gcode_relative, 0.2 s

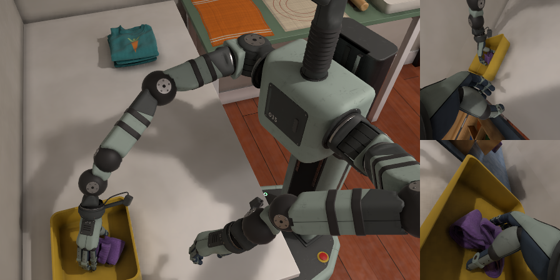R 684 -67 19, 0 0 -100, 72 69 0, 81, tips 13 -10 104, 18 89 104, 3 89 105, -11 89 102. L 474 154 138, 1 0 -100, -77 64 -1, 31, tips 12 -18 104, 18 -61 105, 3 -61 106, -11 -61 102. Base. Camera 691 467 1001, -37 -53 -76, -82 57 0

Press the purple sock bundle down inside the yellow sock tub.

G4 P0
